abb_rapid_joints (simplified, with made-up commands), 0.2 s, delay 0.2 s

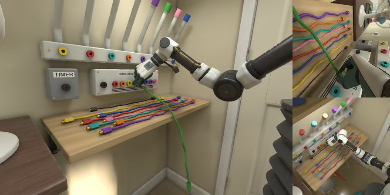R joints 43 29 89 41 -82 -87, 645 -408 895, 59 -42 -69, 34 90 -26, 3, tips 17 34 124, 16 59 125, 7 45 63, -10 43 56, -22 42 50. Torso joints 255. Base. Camera 328 265 979, 37 -91 -20, -92 -38 3
MoveAbsJ [42.9,29.0,89.0,41.2,-82.2,-87.5], v10, fine, tool0;
g_MoveTo 2.9;
Set_thumb [16.7,34.4,123.9];
Set_index [15.7,59.3,125.1];
Set_middle [6.9,45.3,62.5];
Set_ring [-10.3,43.1,56.0];
Set_little [-22.1,42.3,50.2];
Set_torso [254.9];
Set_base [0.0,0.0,0.0];

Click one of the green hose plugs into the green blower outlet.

MoveAbsJ [43.3,28.7,88.7,41.0,-82.3,-87.7], v10, fine, tool0;
g_MoveTo 0.0;
Set_thumb [19.2,72.7,103.7];
Set_index [23.0,21.9,103.4];
Set_middle [6.8,45.4,62.0];
Set_ring [-10.4,43.2,56.1];
Set_little [-22.3,42.3,50.0];
Set_base [0.1,0.0,0.0];
